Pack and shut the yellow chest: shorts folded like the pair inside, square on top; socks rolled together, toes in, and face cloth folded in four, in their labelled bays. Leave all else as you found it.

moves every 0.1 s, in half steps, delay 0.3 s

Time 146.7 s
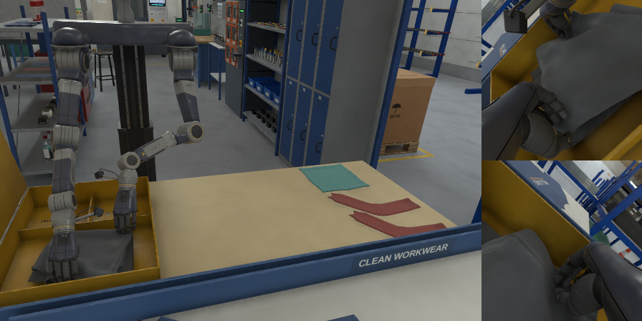C524 R381695449508596474536473411006t511538622i521557625m504560625r488554622l472556609e341624552 L398692510500600499492501600019t515470624i521436625m504435625r488435622l473433610e449630595

R518510516
R515510516
R514512515
R512512513
hold
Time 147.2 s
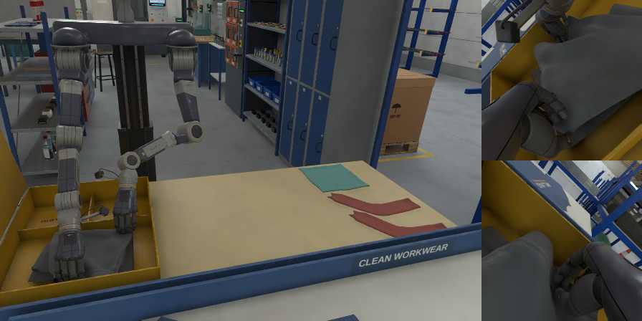C524 R385695450508596474536473411005t510538622i521557625m504560625r488554622l473555609e343625554 L398692510500600499492501600019t515470624i521436625m504435625r488435622l473433610e449630595

hold
R504510511 L502496501t500501500i500499500r500499500
R504504511 L502480501t500509500i500491500m500491500r500491500l500492500
R504494511 L502462504t500515500i500485500m500485500r500489500l500487500
R502486510500500500500 L502448507500502500500r500489500l500488500
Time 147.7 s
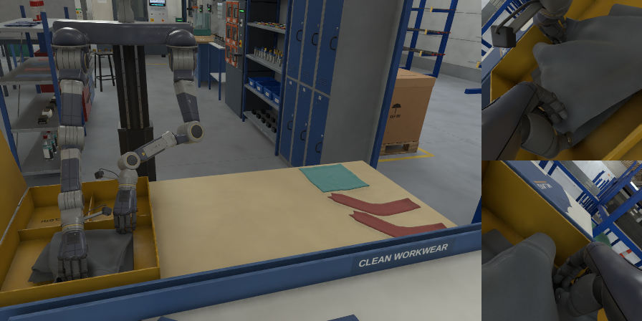C524 R386695451508596474536473411005t510538622i521557625m504560625r488554622l473555609e344625554 L398692510500600499492501600019t515470624i521436625m504435625r488435622l473433610e449630595

R501480508 L504444511501504498500r500492500
R499474507497500500500t501498501 L505444515
R498472506496500499500 L505448515500504500500
R499474504t500498501i500505500m500502500r500508500l499509500 L508452518500506500500
R500476503498500499500 L513456522500506500500e514502512
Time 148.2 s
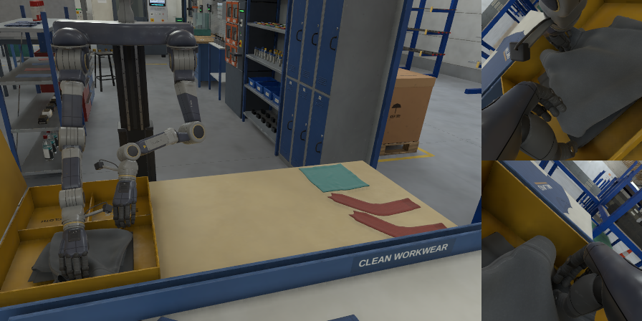C524 R386692452508596475536473411010t515533624i521557625m504560625r488554622l473555609e343627557 L398680511500600500494500600049t515485624i521421625m504421626r488421622l472419610e450631597

R500478503497500500500m500502500r500507500l500507500 L520456526500508500500
R502480504 L526458531502508501500
R507482504 L532460539503508500500
R510484506 L539462544501508498500
R516486506 L544466547500508500500
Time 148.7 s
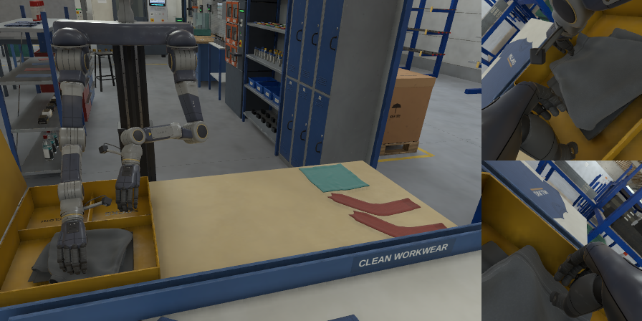C524 R386686452508596472536471411016t514531625i521562625m504562625r488562622l472564609e342629560 L402667517500600500499500600049t515485624i521421625m504421626r488420622l472419610e453633603

R519488509 L547470549500508500500
R523488507 L549474550500508500500
R525492508 L549478550501508498500
R525492508 L550484549501508498500
R525494508 L549490548500506500500
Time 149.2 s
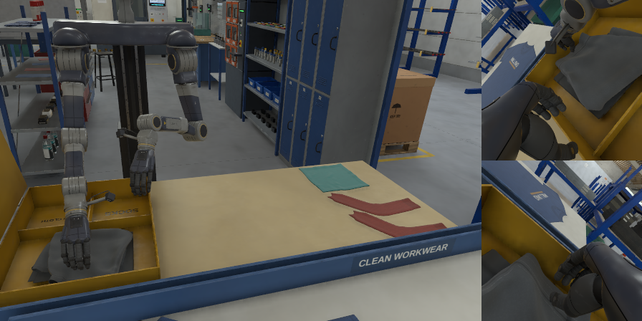C524 R390682453508596472536471411016t515531625i521562625m504562625r488563622l473564609e344629561 L414658529500600500507500600049t515485624i521421625m504421626r488420622l472419610e446637622

R525496508 L544494547500506500500
R520498507 L538496541500506497500
R512498505 L523498525
L508500509
hold
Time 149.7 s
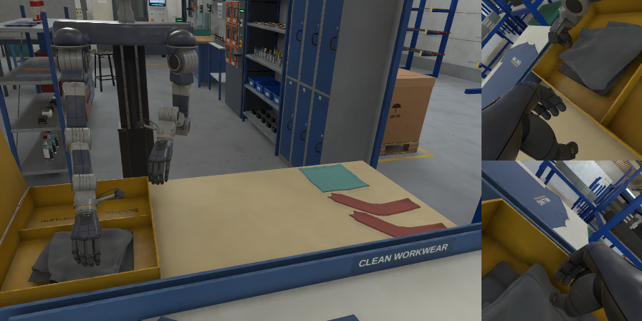C524 R397681455508596472536471411016t515531625i521562625m504562625r488563622l473564609e347629561 L427654541499600500513500599049t515485624i521421625m504421626r488420622l472419610e426635637

hold
hold
hold
hold
L497498503
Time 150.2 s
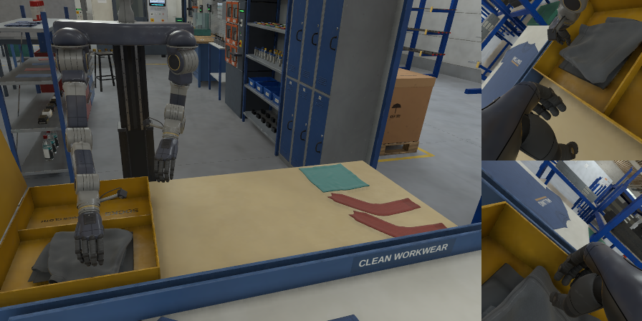C524 R398681455508596472536471411016t515531625i521562625m504562625r488563622l473564609e347629561 L429654543500600500514500599049t515485624i521421625m504421626r488420622l472419610e425635638

R497498503
hold
R500498503 L500500503
hold
R506502500498500499500
R517508496
R523514491498500499500
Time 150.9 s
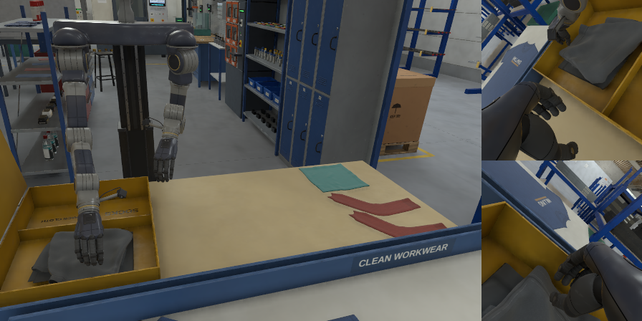C524 R398681455508596472536471411016t515531625i521562625m504562625r488563622l473564609e347629561 L429654543500600500514500599049t515485624i521421625m504421626r488420622l472419610e425635638

R523520491
R520526496498500499500
R514530499
R507532501
R502530501
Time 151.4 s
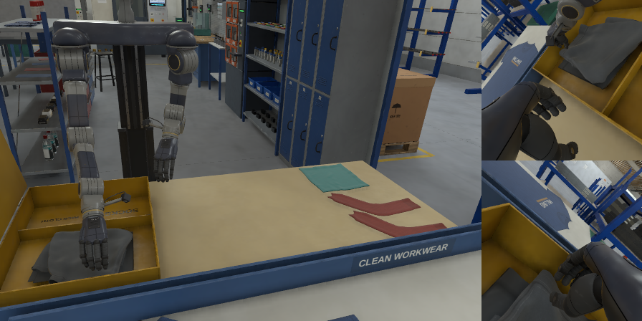C524 R403685453509595471536470412016t515531625i521562625m504562625r488563622l473564609e351626557 L429654543500600500514500599049t515485624i521421625m504421626r488420622l472419610e425635638

R502522501
hold
R500500503
hold
hold
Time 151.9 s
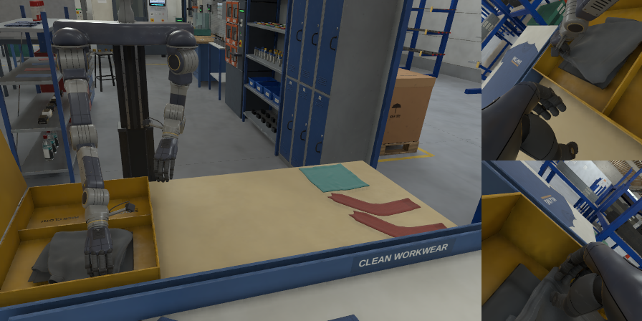C524 R404693453510595471536469412016t515531625i521562625m504562625r488563622l473564609e355624555 L429654543500600500514500599049t515485624i521421625m504421626r488420622l472419610e425635638

hold
R499500502
R500502500
R500504500
R500504500
R499504502
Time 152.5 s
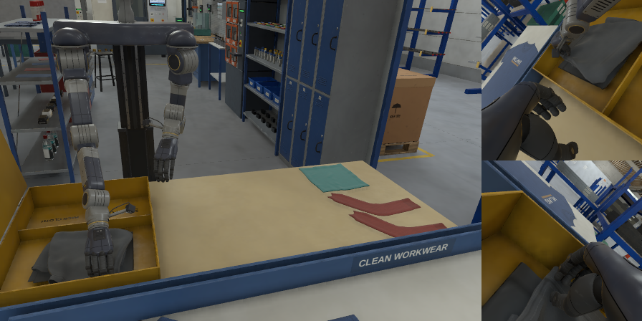C524 R404693453509595471536469412016t515531625i521562625m504562625r488563622l473564609e356623555 L429654543500600500514500599049t515485624i521421625m504421626r488420622l472419610e425635638

R499506502t501501499
hold
hold
R497502503
Rt502499501
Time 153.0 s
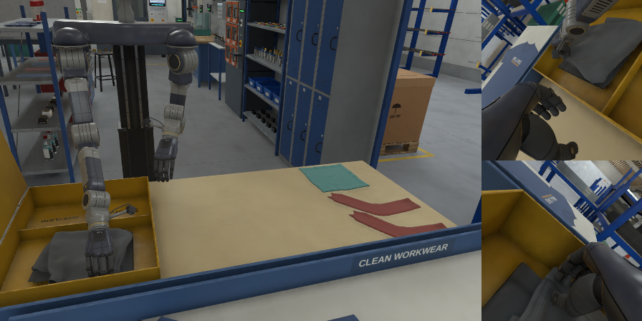C524 R405694452509595471536469412015t514532624i521562625m504562625r488563622l473564609e358622553 L429654544500600500514500599049t515485624i521421625m504421626r488420622l472419610e425635638

hold
hold
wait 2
R500504506t502498501
R506504508
R509502511
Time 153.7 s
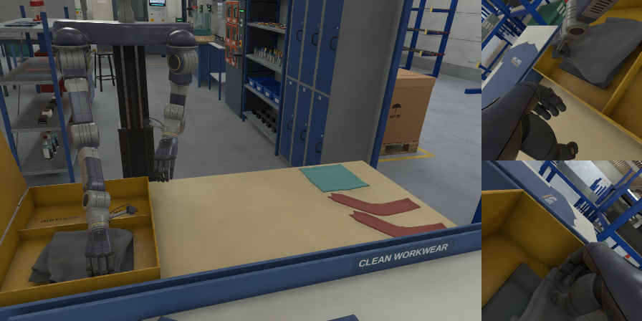C524 R405694452509595470536469412015t515532624i521562625m504562625r488563622l473564609e357622554 L429654543500600500514500599049t515485624i521421625m504421626r488420622l472419610e425635638

R511504512t503497501
R511504512
R511504515t503496501
R512504516t503495501
R514504515
